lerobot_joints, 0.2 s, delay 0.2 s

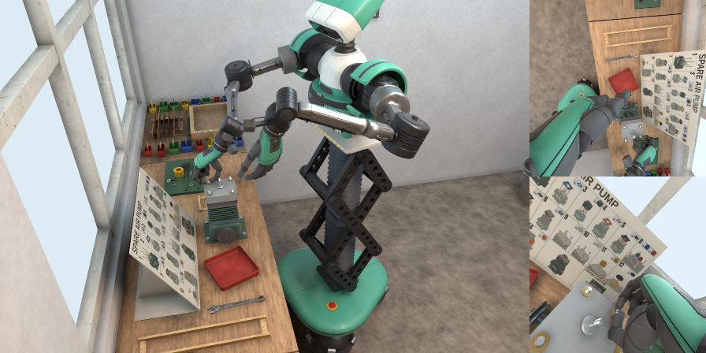R joints 81 15 -93 84 43 -79 86, 543 24 192, 0 0 -100, 98 -18 0, 1, tips 17 35 106, 19 58 109, 7 44 64, -10 41 57, -21 41 52. L joints 95 71 -72 90 -69 91 -49, 501 302 450, 32 -85 -41, 8 -41 91, 10, tips 69 -88 87, 29 -109 120, 5 -116 127, -18 -110 121, -41 -93 104. Torso joints 381. Base. Camera 838 1257 1057, -31 -77 -56, -91 40 -4
{"right_j1.pos": 80.5, "right_j2.pos": 15.1, "right_j3.pos": -93.3, "right_j4.pos": 84.4, "right_j5.pos": 43.1, "right_j6.pos": -78.6, "right_j7.pos": 86.4, "right_grip.pos": 1, "right_thumb_x.pos": 17.5, "right_thumb_y.pos": 34.6, "right_thumb_z.pos": 106.3, "right_index_x.pos": 18.7, "right_index_y.pos": 57.9, "right_index_z.pos": 108.6, "right_middle_x.pos": 6.5, "right_middle_y.pos": 43.9, "right_middle_z.pos": 64.4, "right_ring_x.pos": -9.6, "right_ring_y.pos": 41.0, "right_ring_z.pos": 57.1, "right_little_x.pos": -21.4, "right_little_y.pos": 40.6, "right_little_z.pos": 52.3, "left_j1.pos": 94.6, "left_j2.pos": 71.3, "left_j3.pos": -71.6, "left_j4.pos": 89.6, "left_j5.pos": -69.0, "left_j6.pos": 90.8, "left_j7.pos": -49.1, "left_grip.pos": 10, "left_thumb_x.pos": 68.9, "left_thumb_y.pos": -87.9, "left_thumb_z.pos": 86.9, "left_index_x.pos": 28.9, "left_index_y.pos": -109.4, "left_index_z.pos": 120.0, "left_middle_x.pos": 5.4, "left_middle_y.pos": -116.3, "left_middle_z.pos": 127.2, "left_ring_x.pos": -18.3, "left_ring_y.pos": -109.6, "left_ring_z.pos": 121.4, "left_little_x.pos": -41.5, "left_little_y.pos": -93.0, "left_little_z.pos": 104.4, "t1.pos": 381.3, "forward.pos": 0.0, "left.pos": 0.0, "turn_left.pos": 0.0}

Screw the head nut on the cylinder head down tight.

{"right_j1.pos": 79.1, "right_j2.pos": 9.9, "right_j3.pos": -91.7, "right_j4.pos": 79.2, "right_j5.pos": 42.1, "right_j6.pos": -88.8, "right_j7.pos": 98.4, "right_grip.pos": 0, "right_thumb_x.pos": 20.2, "right_thumb_y.pos": 55.1, "right_thumb_z.pos": 92.7, "right_index_x.pos": 23.5, "right_index_y.pos": 36.7, "right_index_z.pos": 92.9, "right_middle_x.pos": 6.5, "right_middle_y.pos": 44.9, "right_middle_z.pos": 62.6, "right_ring_x.pos": -10.4, "right_ring_y.pos": 42.7, "right_ring_z.pos": 55.9, "right_little_x.pos": -21.2, "right_little_y.pos": 41.1, "right_little_z.pos": 51.8, "left_j1.pos": 94.7, "left_j2.pos": 71.4, "left_j3.pos": -71.5, "left_j4.pos": 89.8, "left_j5.pos": -69.0, "left_j6.pos": 90.8, "left_j7.pos": -48.9, "left_grip.pos": 10, "left_thumb_x.pos": 68.3, "left_thumb_y.pos": -87.2, "left_thumb_z.pos": 86.9, "left_index_x.pos": 28.8, "left_index_y.pos": -109.6, "left_index_z.pos": 120.0, "left_middle_x.pos": 5.4, "left_middle_y.pos": -116.5, "left_middle_z.pos": 127.2, "left_ring_x.pos": -18.3, "left_ring_y.pos": -109.8, "left_ring_z.pos": 121.3, "left_little_x.pos": -41.3, "left_little_y.pos": -92.6, "left_little_z.pos": 104.5, "t1.pos": 381.3, "forward.pos": -0.1, "left.pos": -0.1, "turn_left.pos": 0.0}
